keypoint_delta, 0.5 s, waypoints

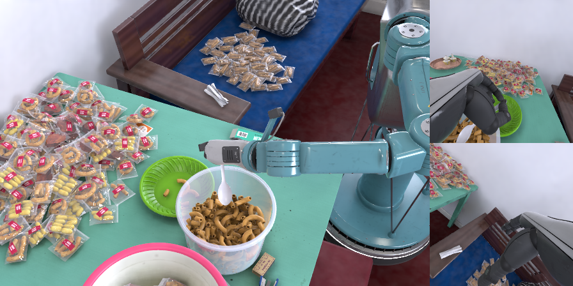R 96 804 1305, 0 100 0, -93 0 38, 96, tips 15 -12 123, 21 106 124, 4 106 125. L 16 863 746, -7 69 72, 99 -1 11, 0, tips 17 -36 106, 19 -55 108, 7 -44 69. Camera 1085, 0 75 66, 100 -1 0

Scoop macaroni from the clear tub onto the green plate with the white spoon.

R500500500 L504562470504507493504507494t500498499i501502498m500500500
